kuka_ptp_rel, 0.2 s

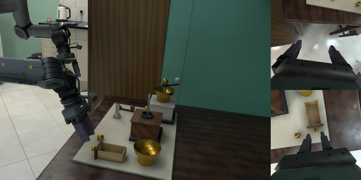R joints 4 48 -28 106 -46 -58 -78, 440 -331 829, 40 -12 -91, -29 -96 0, 33. L joints -15 35 -16 129 -61 -53 -106, 315 149 885, 34 -33 -88, -45 -88 15, 94. Torso joints 507. Camera 508 -1046 1281, 11 93 -36, 99 -9 8

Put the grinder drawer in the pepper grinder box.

R: PTP_REL {A1 0.95, A2 -0.34, A3 0.18, A4 -1.22, A5 -0.51, A6 0.51, A7 -0.39}
L: PTP_REL {A1 0.07, A2 -0.02, A3 -0.01, A4 -0.03, A5 -0.04, A6 0.00, A7 0.03}
